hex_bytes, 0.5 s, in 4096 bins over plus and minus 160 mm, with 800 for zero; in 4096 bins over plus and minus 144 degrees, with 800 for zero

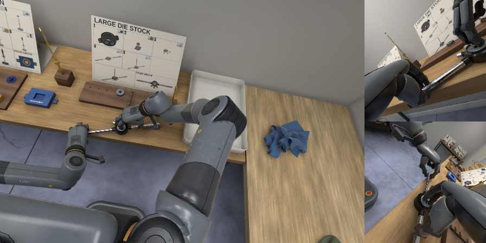R -84 842 406, -4 100 2, -100 -4 -6, 60, tips 17 8 124, 27 86 125, 6 85 124, -13 40 67. L -273 867 364, -10 89 44, 21 46 -86, 7, tips 17 -40 121, 25 -63 124, 6 -63 125, -14 -43 57. Base. Camera 882, 16 87 47, 98 -18 0

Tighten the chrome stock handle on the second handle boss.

8008008008008008006228008008008037EA7F880081080A80080080080181C7FC8B5805800FFF80080E8137F48117F88008107FC800800800800800800
